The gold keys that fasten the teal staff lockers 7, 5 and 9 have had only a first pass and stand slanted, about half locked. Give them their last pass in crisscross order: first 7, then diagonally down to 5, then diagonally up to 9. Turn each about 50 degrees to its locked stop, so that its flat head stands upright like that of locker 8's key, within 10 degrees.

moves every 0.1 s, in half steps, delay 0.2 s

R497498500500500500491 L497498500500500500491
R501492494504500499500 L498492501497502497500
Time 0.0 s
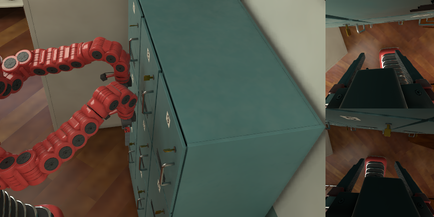C548 R488803481500600500522500402080e454739445 L481803531500600500522500402080e432741537

R504486489507500496482 L499484506495504491482
R509470477516502495500 L499466511492510484500
R515454465526502494490 L498448520484516474490
R521440457535504492500 L496434524480520470500
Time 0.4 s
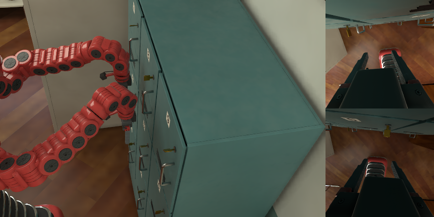C548 R489801479501600503522503402062e454740442 L481801532504600498520497402062e430741540

R526434450538504492491 L494426528479522465491
R528432449539504491500 L497420528480524462500
R529430448538504490491 L496420529481524461491
R531428446540506488500 L493416529483526460500
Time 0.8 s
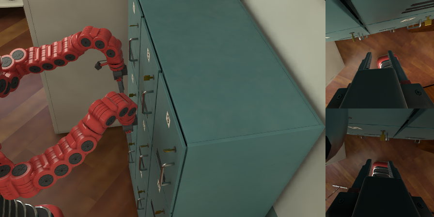C548 R493791472506597523520521404043e455741425 L481789537522597486506484401043e421741551

R531426443538508487500 L489416527486526460500
R529426440538510487500 L483412527488524460500
R529422438536510484500e482492396 L482410525493524459500
R525420436535512482500e480496400 L480408526496522457500
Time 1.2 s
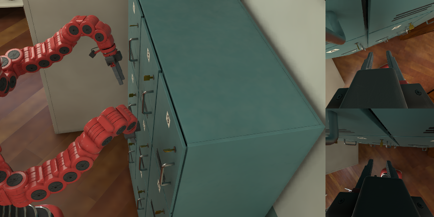C548 R498779463515589543519540410034e454743409 L480776542540588474487477404034e412742561

R524418431533512481500e477500405 L480406526500522456500e447490549
R520416430535514479500e473508413 L480410526503520456500e446494544
R523416430532516479500e473510419 L485408525506520457500e459496536
R519418428531518478500 L485412523507518455500e474512531
